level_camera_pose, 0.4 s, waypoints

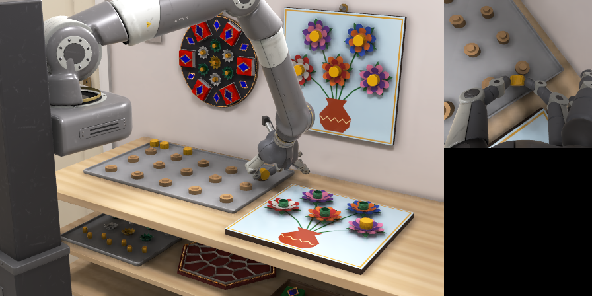R 131 680 1785, -22 76 61, 91 -6 41, 26, tips 0 -27 176, 30 121 160, 0 23 178, -30 120 161. Base. Camera 1527, 0 32 95, 100 -1 0
R533670696478576561591494541026t500500500i500500500m500500500r500500500 B500500500

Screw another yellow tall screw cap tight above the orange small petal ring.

R524665688483587545587492548010t500505499i500486509m500492498r500488509
